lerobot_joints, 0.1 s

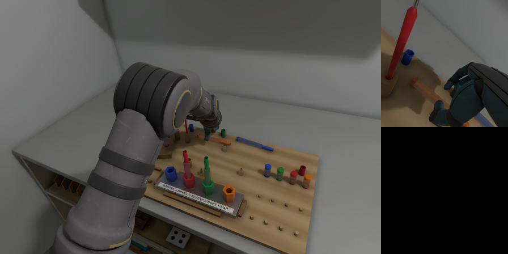R joints 10 40 18 92 -22 13 22, 613 64 834, 0 14 -99, 100 0 0, 13, tips 14 21 91, 14 57 92, 5 36 62. Torso joints 492. Base. Camera 23 -215 1354, 69 42 -59, 46 -89 -9
{"j1.pos": 10.4, "j2.pos": 40.3, "j3.pos": 17.7, "j4.pos": 91.7, "j5.pos": -21.8, "j6.pos": 12.9, "j7.pos": 22.1, "grip.pos": 16, "thumb_x.pos": 14.2, "thumb_y.pos": 21.4, "thumb_z.pos": 90.6, "index_x.pos": 14.2, "index_y.pos": 57.4, "index_z.pos": 91.6, "middle_x.pos": 5.1, "middle_y.pos": 36.1, "middle_z.pos": 61.9, "t1.pos": 492.0, "forward.pos": 0.0, "left.pos": 0.0, "turn_left.pos": 0.0}

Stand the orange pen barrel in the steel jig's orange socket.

{"j1.pos": 9.7, "j2.pos": 42.8, "j3.pos": 16.4, "j4.pos": 92.0, "j5.pos": -22.2, "j6.pos": 10.0, "j7.pos": 22.0, "grip.pos": 16, "thumb_x.pos": 14.5, "thumb_y.pos": 21.2, "thumb_z.pos": 90.6, "index_x.pos": 14.2, "index_y.pos": 57.4, "index_z.pos": 91.6, "middle_x.pos": 5.1, "middle_y.pos": 36.2, "middle_z.pos": 61.6, "t1.pos": 492.1, "forward.pos": 0.0, "left.pos": 0.0, "turn_left.pos": 0.0}
